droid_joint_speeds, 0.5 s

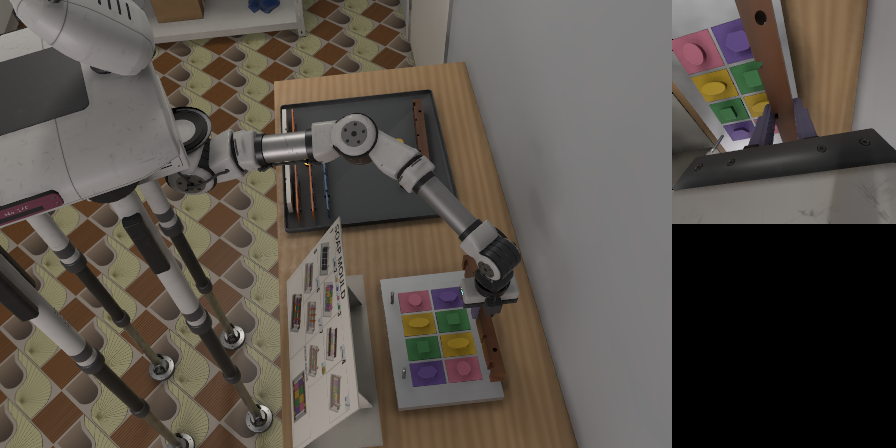R joints 17 102 117 59 65 74 -144, 719 -456 117, 0 0 -100, 96 -29 0, 26. Torso joints 684. Base. Camera 279 -918 1336, 16 55 -82, 93 -37 -7

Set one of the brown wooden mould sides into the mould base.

[0.01, -0.02, 0.01, -0.01, 0.01, -0.01, -0.01, 0.85, 0.000, 0.000, 0.000, 0.000]
